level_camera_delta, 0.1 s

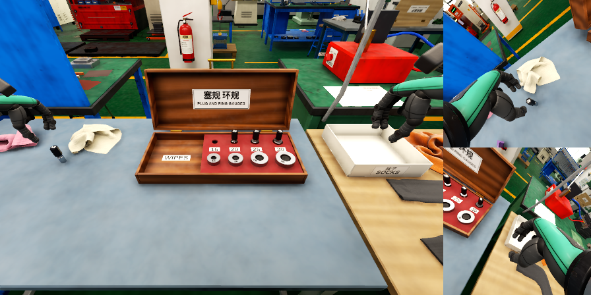R 356 245 340, 0 100 0, 5 0 100, 32, tips 15 23 124, 24 70 125, 6 70 125, -10 40 66, -21 40 59. L -512 329 448, 0 100 0, 1 0 -100, 44, tips 15 -17 124, 24 -76 125, 6 -76 125, -10 -40 66, -21 -39 60. Base. Head 0 33. Camera 450, 0 66 75, 100 0 0

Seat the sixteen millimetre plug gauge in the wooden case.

R500500500500500500499t500500500i500500500m500500500r500500500l500500500 L500502500500500500492t500494500i500505500m500505500r500500500l500500500 B500500500 E500500
